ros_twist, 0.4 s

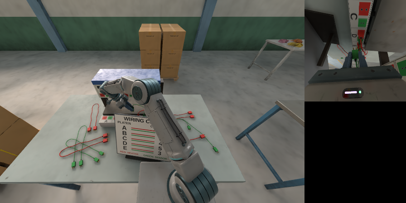R 502 310 198, -6 -61 -79, 99 8 -14, 19. Base. Camera 5 151 765, 71 1 -70, 1 -100 0

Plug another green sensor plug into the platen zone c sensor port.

twist: {linear: {x: 0.035, y: 0.055, z: -0.174}, angular: {x: -0.08, y: -0.30, z: -0.15}}
gripper: {position: 0.000}
cmd_vel: {linear: {x: 0.000, y: 0.000}, angular: {z: 0.000}}
